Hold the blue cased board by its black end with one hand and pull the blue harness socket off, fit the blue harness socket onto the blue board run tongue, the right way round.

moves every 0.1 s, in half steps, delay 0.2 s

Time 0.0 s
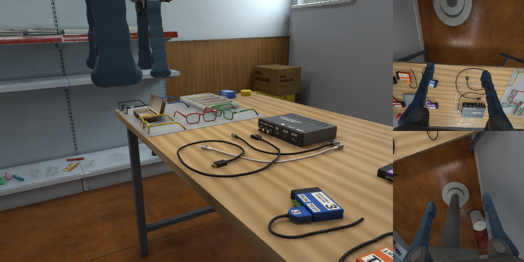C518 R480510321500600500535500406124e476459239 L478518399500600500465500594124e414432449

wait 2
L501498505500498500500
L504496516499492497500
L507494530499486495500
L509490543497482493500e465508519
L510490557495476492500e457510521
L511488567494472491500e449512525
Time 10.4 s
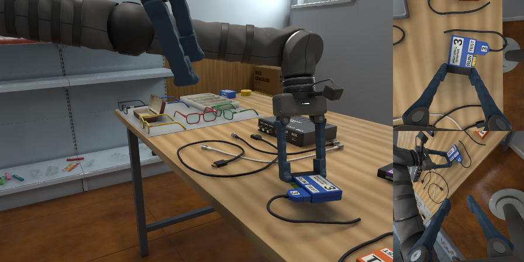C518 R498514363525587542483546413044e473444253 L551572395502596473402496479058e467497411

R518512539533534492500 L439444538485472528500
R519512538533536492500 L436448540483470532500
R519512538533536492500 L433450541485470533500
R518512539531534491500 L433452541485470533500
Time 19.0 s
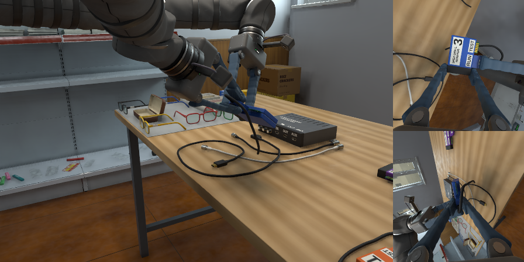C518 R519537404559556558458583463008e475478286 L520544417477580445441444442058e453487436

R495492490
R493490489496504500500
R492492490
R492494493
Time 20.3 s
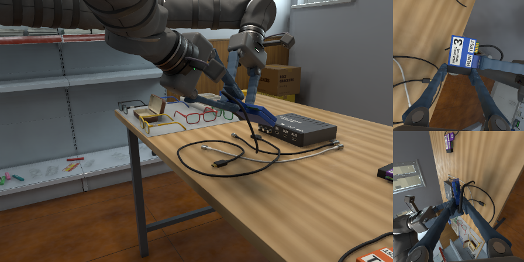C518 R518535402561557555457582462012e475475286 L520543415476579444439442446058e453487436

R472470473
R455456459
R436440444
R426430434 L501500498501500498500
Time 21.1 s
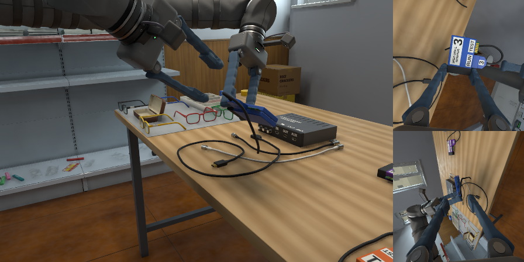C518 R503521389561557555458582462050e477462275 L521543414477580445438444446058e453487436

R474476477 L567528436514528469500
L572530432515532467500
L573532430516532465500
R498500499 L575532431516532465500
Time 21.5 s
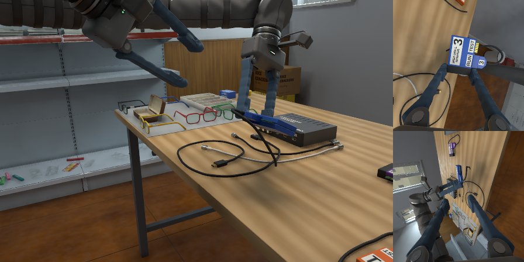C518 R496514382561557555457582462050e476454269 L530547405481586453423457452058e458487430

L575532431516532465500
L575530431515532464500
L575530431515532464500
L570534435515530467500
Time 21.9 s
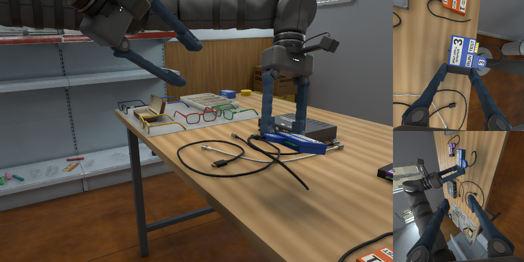C518 R495513382561557554457582462050e475453268 L540552395489592464410475463058e464488420

L557550453512524472500
L540566477510518480500
L518580509505510489500
L505584534
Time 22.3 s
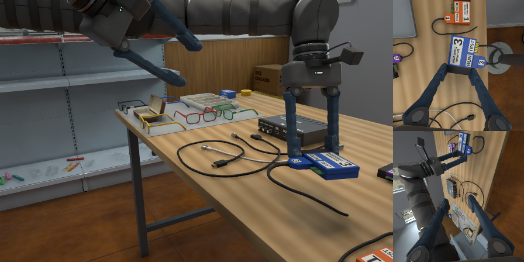C518 R495514382561557554457582462050e475453268 L553559384502596473402496480058e469490410

L494584548
L492576551
L494566541
L495552527
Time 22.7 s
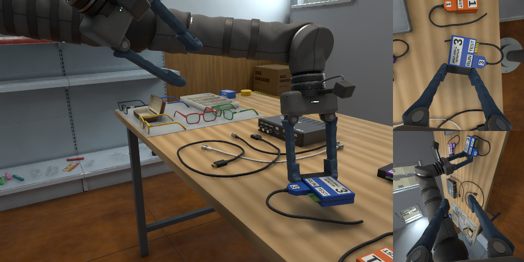C518 R495514382561557554457582462050e475453268 L554571388504597474401500483058e469497406

L497536512
L499524506
hold
L500506500
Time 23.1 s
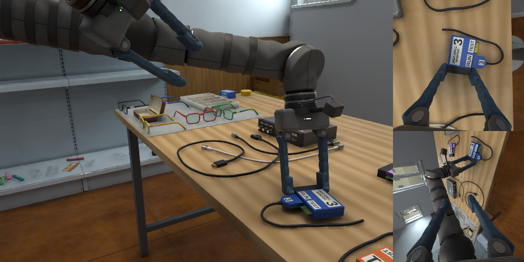C518 R495514382561557554457582462050e475453268 L553581393504597474401500483058e469501403

hold
hold
L500500500500500500525
hold
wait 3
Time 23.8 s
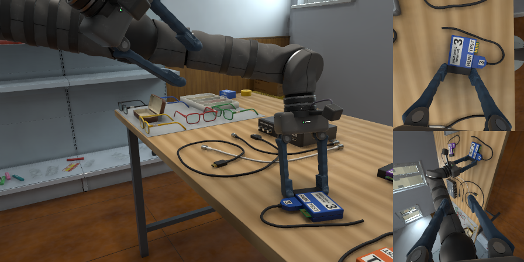C518 R495514382561557554457582462050e475453268 L553583393504597474401500483058e469502402

hold
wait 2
L500496500
L501484498
L500460500
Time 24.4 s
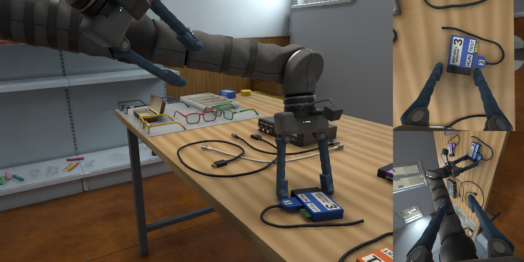C518 R495514382561557554457582462050e475453268 L553583393504597474401500483084e469502402

L500430500
L499404502e488462554
L500384500
L500388500
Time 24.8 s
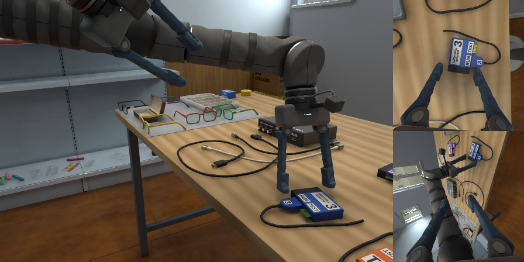C518 R495514382561557555457582462050e476454268 L553577393504597475401500483084e468499407

L500408500
L497442501
L498470499
hold
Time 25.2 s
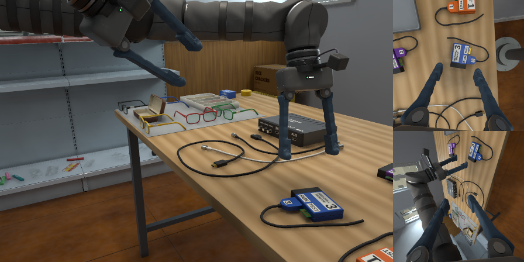C518 R495514382561557555457582462050e476454268 L553561393505597475401501483084e467491414

hold
hold
hold
hold
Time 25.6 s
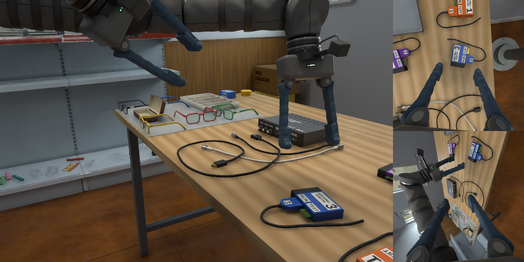C518 R495514382561557554457582462050e475454268 L553555393504597474401500483084e467489414

hold
hold
hold
hold
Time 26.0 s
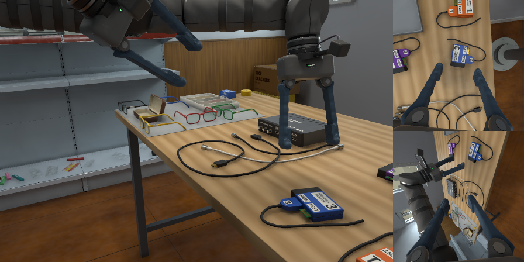C518 R495514382561557554457582462050e475453268 L553555393504597474401500483084e467489414

hold
hold
hold
hold
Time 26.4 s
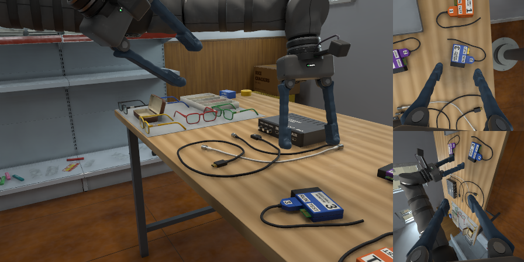C518 R495514382561557554457582462050e475453268 L553555393504597474401500483084e467489414

done
